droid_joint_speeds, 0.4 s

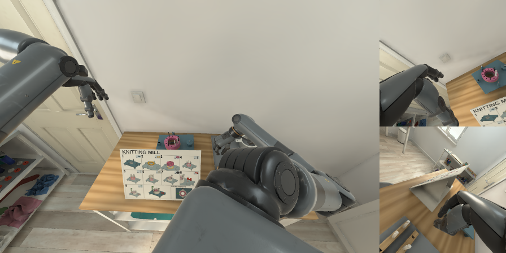R joints -50 34 45 113 93 -80 -76, 180 -543 986, 1 -1 -100, 76 65 0, 0, tips 25 35 124, 25 59 124, 6 44 75, -13 41 67. L joints 94 8 -53 64 68 -74 23, 603 -233 1331, 0 1 -100, -65 76 0, 96, tips 17 13 122, 29 -106 123, 6 -107 125, -18 -107 121. Torso joints 826. Base. Head -58 42. Camera 94 -71 1588, 39 -63 -67, -85 -53 0

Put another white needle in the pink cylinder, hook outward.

[-0.09, -0.54, 0.28, -0.26, -0.13, -0.18, -0.45, 1.00, 0.000, 0.000, 0.000, 0.000, 0.000, 0.000, 0.000, 0.000, 0.000, 0.000, 0.000, 0.000, 0.01, 0.00, 0.00, 0.00, 0.00, -0.01, 0.00, 0.00, 0.000, 0.000, 0.000, 0.000, 0.000, 0.000, 0.000, 0.000, 0.000, 0.000, 0.000, 0.000, -0.003, 0.000, 0.000, 0.000, 0.00, 0.00]
